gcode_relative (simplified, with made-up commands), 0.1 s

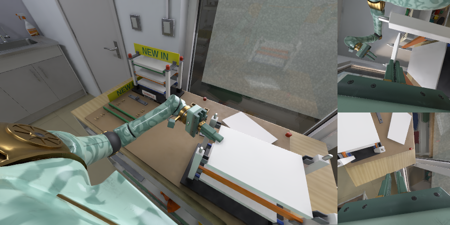R 446 -271 353, 42 0 -91, 91 2 42, 16. L 390 41 223, -27 -96 1, 0 -1 -100, 3. Base. Head 34 45. Camera 122 46 560, 58 40 -71, 57 -82 0

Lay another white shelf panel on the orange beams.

T2 G91 G1 X-0.3 Y-0.7 Z-8.2 A0.0 B0.0 C0.0 S0.0
